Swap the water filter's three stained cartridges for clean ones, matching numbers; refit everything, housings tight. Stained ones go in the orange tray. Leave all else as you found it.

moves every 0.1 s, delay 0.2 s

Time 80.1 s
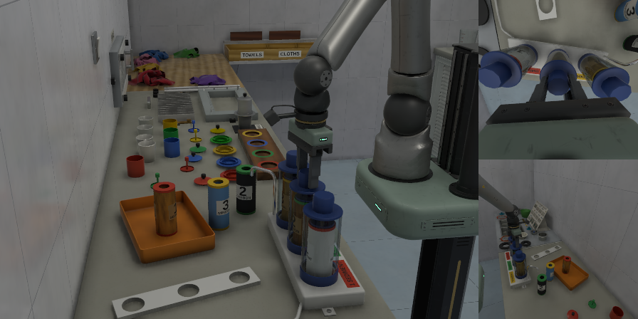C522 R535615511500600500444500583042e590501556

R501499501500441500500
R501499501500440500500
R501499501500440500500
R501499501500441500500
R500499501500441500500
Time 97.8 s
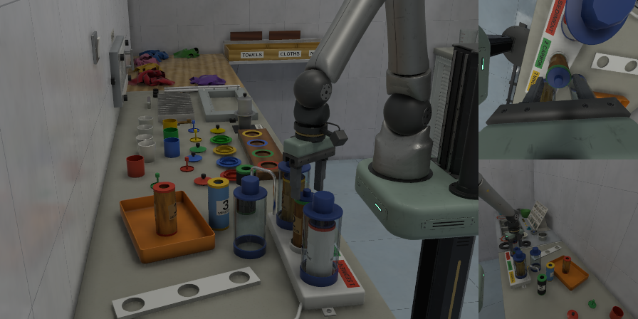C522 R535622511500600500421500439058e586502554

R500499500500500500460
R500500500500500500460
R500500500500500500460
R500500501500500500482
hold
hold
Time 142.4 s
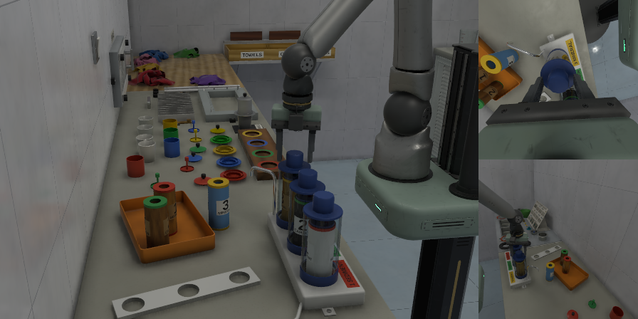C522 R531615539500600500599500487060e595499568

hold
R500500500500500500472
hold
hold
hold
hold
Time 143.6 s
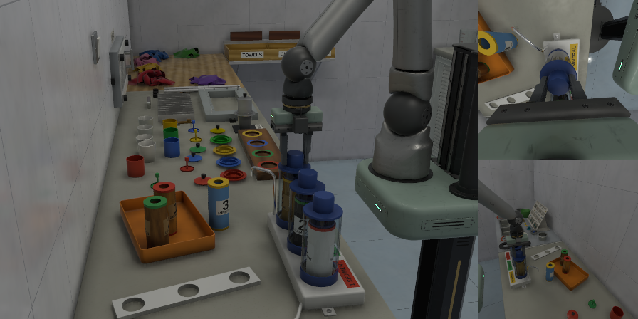C522 R531615539500600500597500526042e595499567

R500499500500441500500
R501499500500442500500
R501499500500442500500
R501499500500441500500
R501499500500441500500
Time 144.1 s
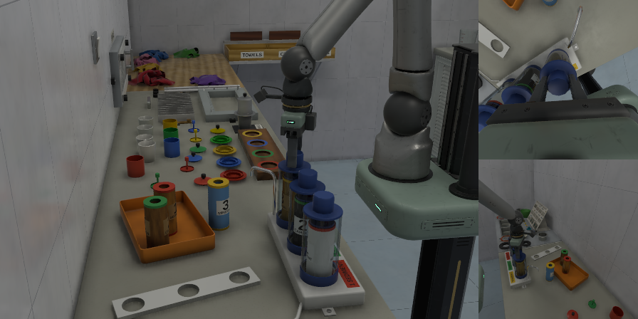C522 R530615539500600500509500600042e595499567

R501499500500441500500
R501499501500441500500
R501499501500442500500
R500499501500441500500
R500499501500441500500
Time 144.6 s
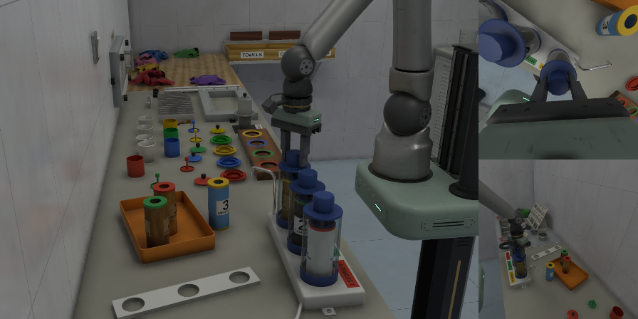C522 R531615539500600500414500551042e595499567

R500499501500441500500
R500499501500442500500
R500499501500445500500
R500499501500450500500
R500499501500466500500
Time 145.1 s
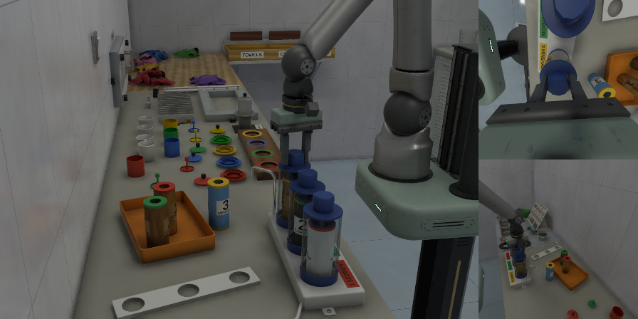C522 R531615539500600500411500455042e595499568

R500500501500485500500
hold
hold
R499500501500501500511
hold
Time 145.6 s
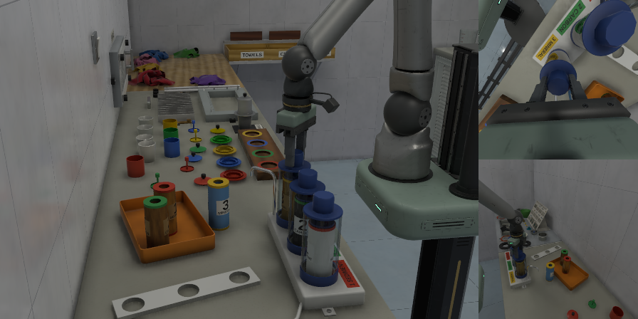C522 R531615539500600500445500417042e595499568

R500500500
hold
R500500500500504500500
R500500500500521500500
R500500500500539500500
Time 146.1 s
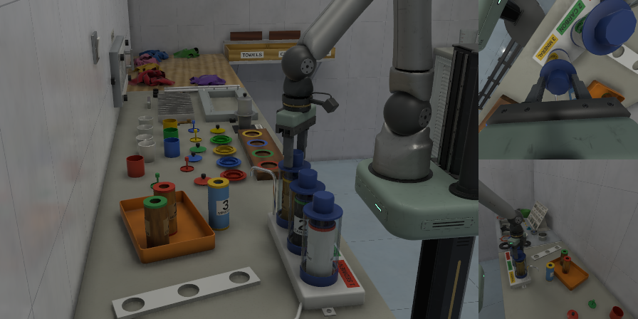C522 R531615539500600500444500417053e595499568

R500500500500550500500
R500500500500556500500
R500500500500558500500
R500500500500559500500
R500500500500559500500
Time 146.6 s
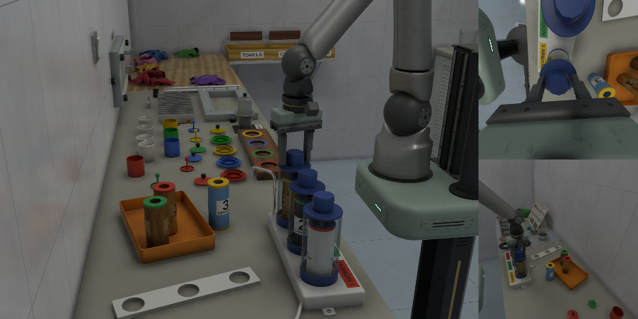C522 R531615539500600500403500475053e595499568

R500500500500559500500
R500500500500559500500
R500500500500558500500
R500500500500558500500
R500500500500559500500
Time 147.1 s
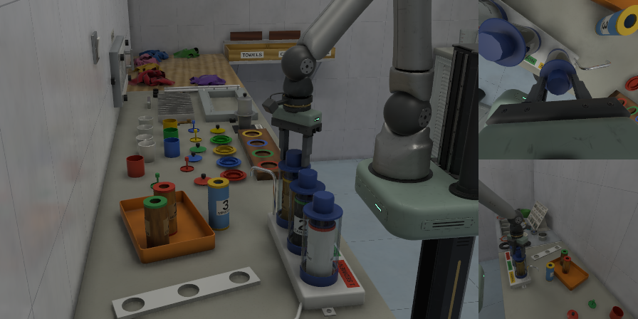C522 R531615539500600500436500576053e595499568

R500500500500559500500
R500500500500559500500
R500500500500559500500
R500500500500559500500
R500500500500558500500
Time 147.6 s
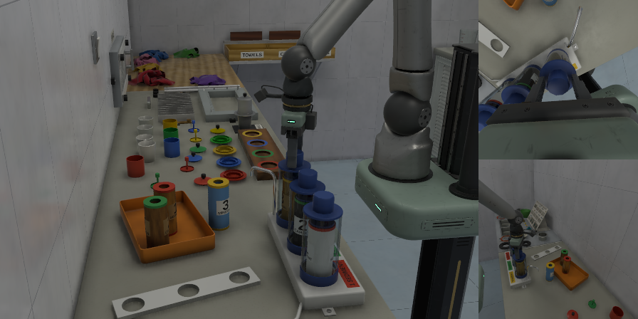C522 R531615539500600500540500592053e595499568

R500500500500557501500
R500500500500553501500
R500500500500543500500
R500500500500524500500
R500500500500508500500
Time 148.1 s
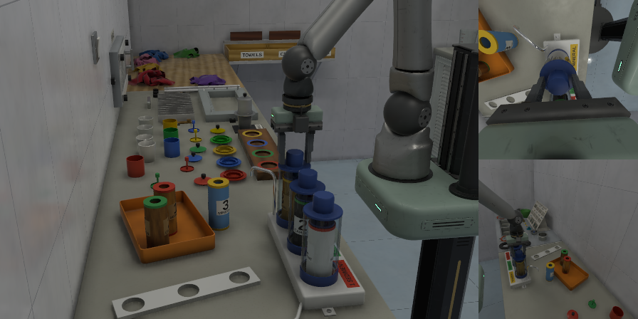C522 R531615539500600500600500508053e595499568

hold
hold
R500500500500500500479
hold
hold
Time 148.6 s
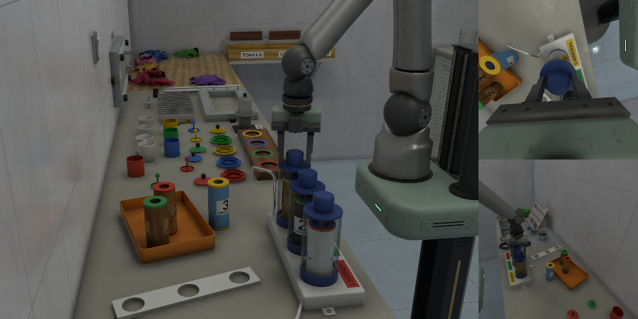C522 R531615539500600500599500486053e595499568

hold
R500500500500495500500
R500500500500479500500
R500499500500461500500
R500499500500450500500
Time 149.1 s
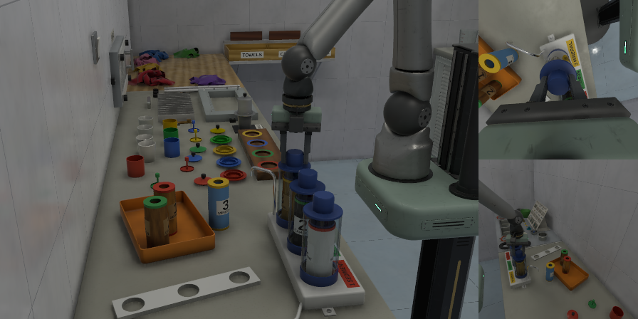C522 R531615539500600500600500493041e595499568

R500499500500444500500
R500499500500441500500
R500499500500441500500
R500499500500442500500
R500499500500442500500
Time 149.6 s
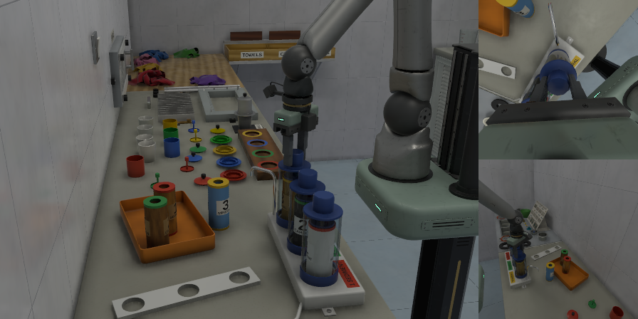C522 R531614539500600500550500586041e595499568

R500499500500441500500
R500499500500441500500
R500499500500441500500
R500499500500441500500
R500499500500441500500
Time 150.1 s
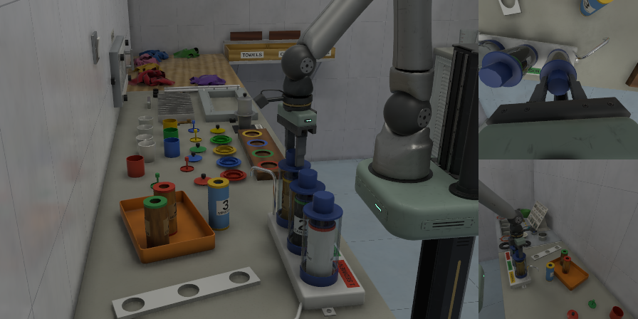C522 R531614539500600500445500583041e595499568

R500499501500441500500
R500499501500442500500
R500499501500442500500
R500499500500441500500
R500499500500442500500
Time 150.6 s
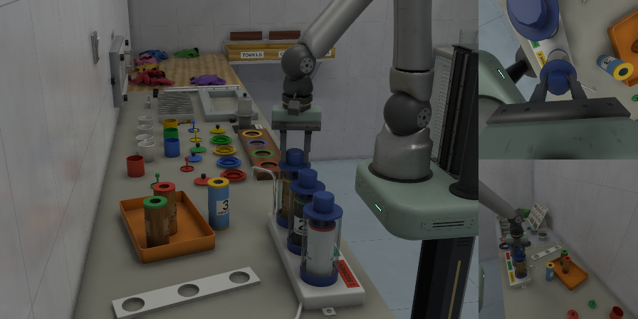C522 R531614539500600500400500498041e595499568

R500499500500447500500
R500499501500457500500
R500499501500476500500
R500500500500492500500
hold
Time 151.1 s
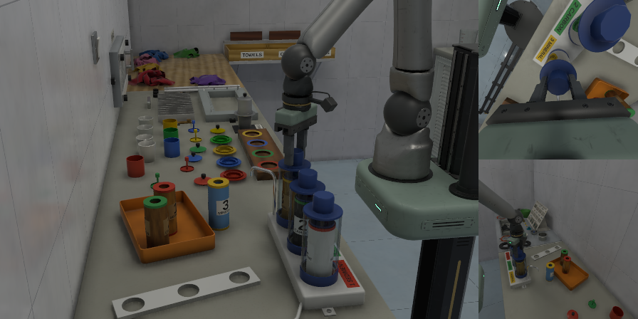C522 R531614539500600500442500419041e595499568

hold
R500500500500500500511
hold
hold
hold
R500500500500504500500
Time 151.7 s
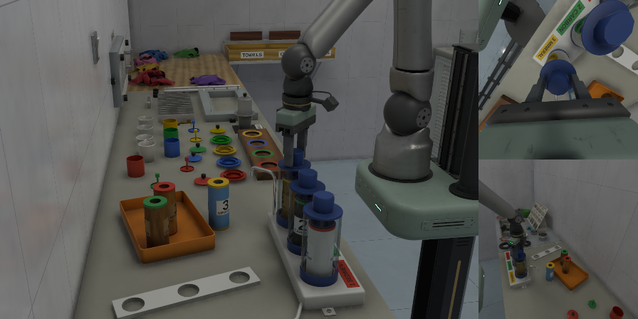C522 R531614539500600500444500417052e595499568

R500500500500521500500
R500500500500539500500
R500500500500550500500
R500500500500556500500
R500500500500558500500
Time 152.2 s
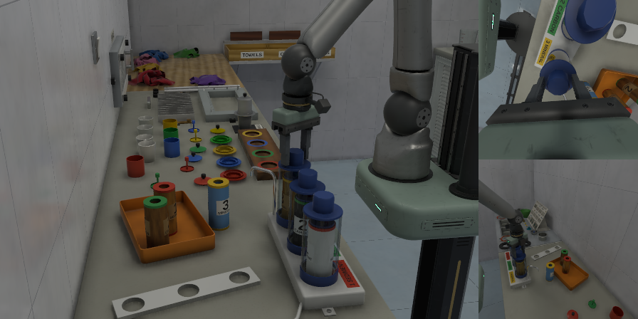C522 R531614539500600500411500455052e595499568

R500500500500559500500
R500500500500559500500
R500500500500559500500
R500500500500559500500
R500500500500558500500
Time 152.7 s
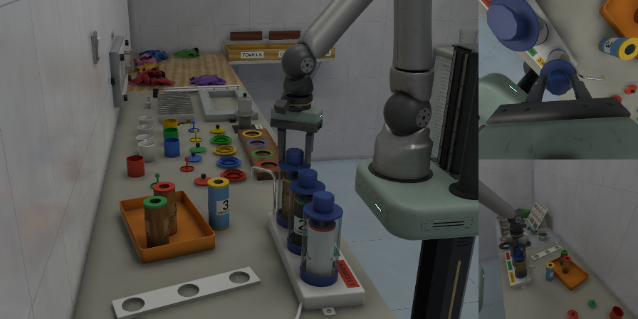C522 R531614539500600500414500551052e595499568

R500500500500558500500
R500500500500559500500
R500500500500559500500
R500500500500559500500
R500500500500559500500
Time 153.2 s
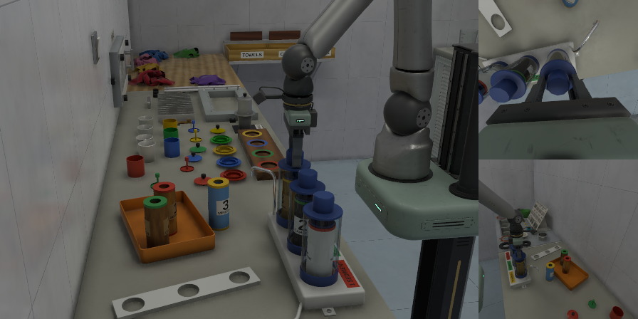C522 R531614539500600500519500598052e595499568

R500500500500559500500
R500500500500558500500
R500500500500557500500
R500500500500552500500
R500500500500543501500
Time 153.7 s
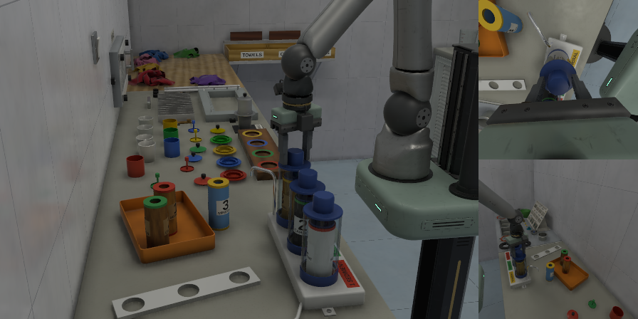C522 R531614539500600501593500537052e595499568

R500500500500525501500
hold
hold
R500500500500500500479
hold
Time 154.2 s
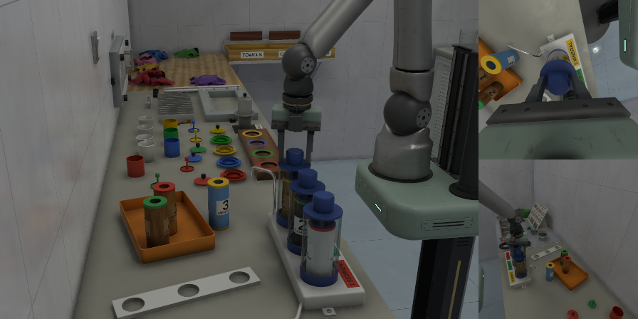C522 R531614539500600500599500486052e595499568

hold
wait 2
R500499500500489500500
R500499500500472500500
R500499500500458500500
R500499500500449500500
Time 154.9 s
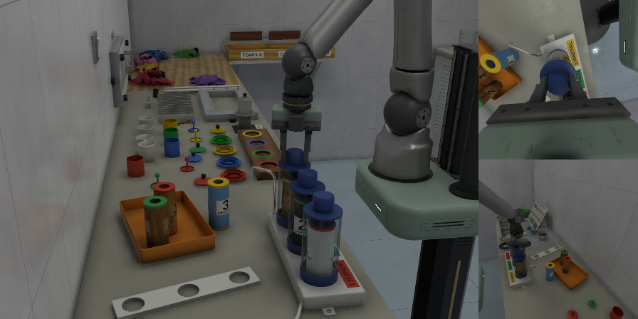C522 R531614539500600500600500499042e595499568

R500499500500446499500
R500499500500445499500
R500499500500445499500
R500499500500445500500
R500499500500444500500
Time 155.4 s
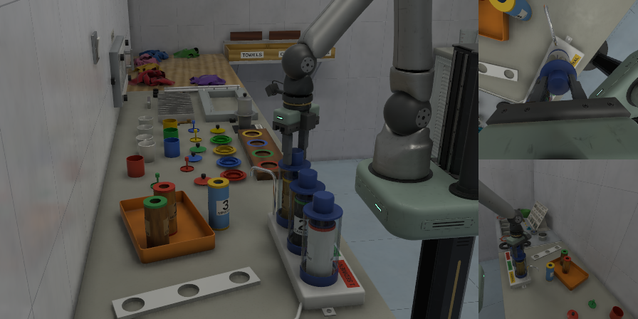C522 R531614539499600500565500576042e595499568

R500499500501445500500
R500499500501445500500
R500499500501444500500
R500499500501444500500
R500499500501445500500
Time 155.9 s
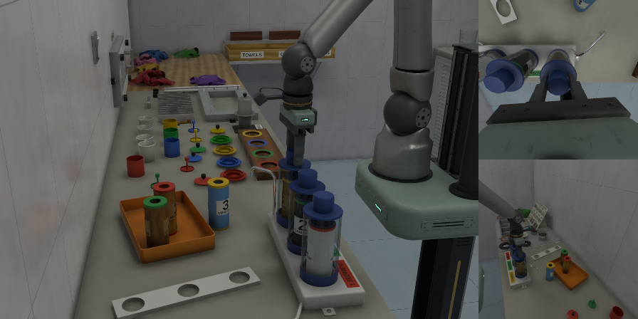C522 R531614539500600500457500590042e595499568

R500499501501445500500
R500499501501445500500
R500499501501445500500
R500499501500445501500
R500499501500445501500
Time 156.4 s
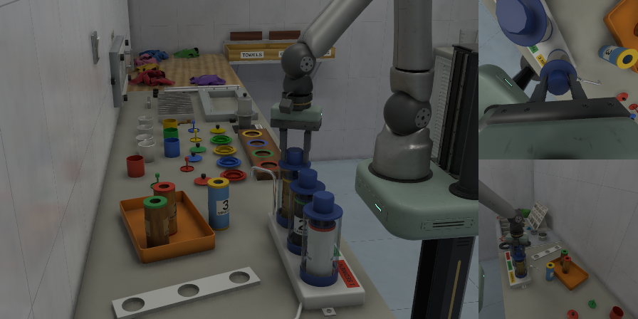C522 R531613539500600500402500518042e595499568

R500498500500445501500
R500497500500448501500
R500496500500454501500
R500496500500468500500
R500498500500486500500
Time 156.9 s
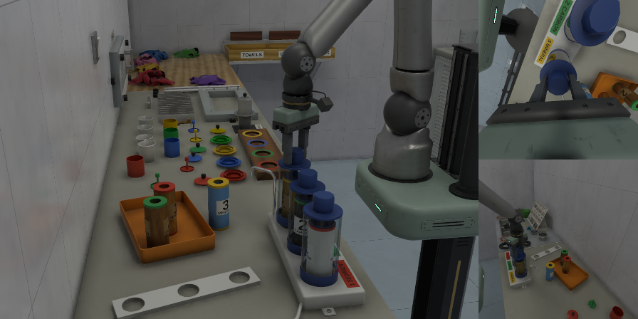C522 R531613539500600500434500425042e596499568

hold
hold
R500489500
R500477500
R500462500
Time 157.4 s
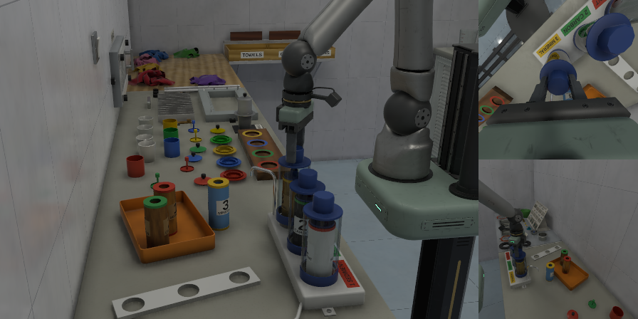C522 R531612539500600500458500409042e596499569

R500449500
R500442500
R500442500
R496448498500501500500
R491457494500504500500
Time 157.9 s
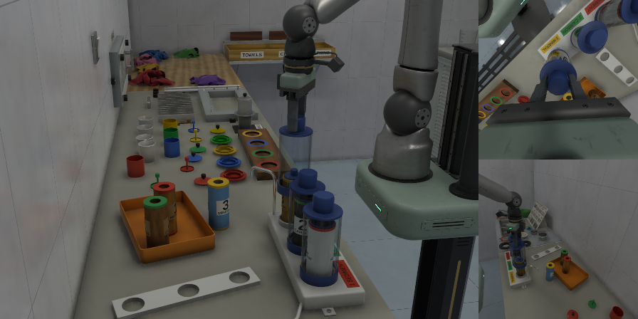C522 R531587539500600500458500409042e609498575

R478471483500511500500
R464483472500517500500
R455495466500520500500
R455505466500521500500
R464516472500517500500
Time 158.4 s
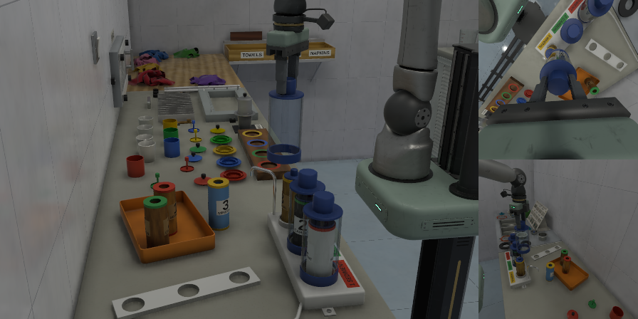C522 R522570532500600500444500417042e602498571

R475527481500512501500
R487540491499506501500
R496552497
R499558500500501500500
R500559500e484507487
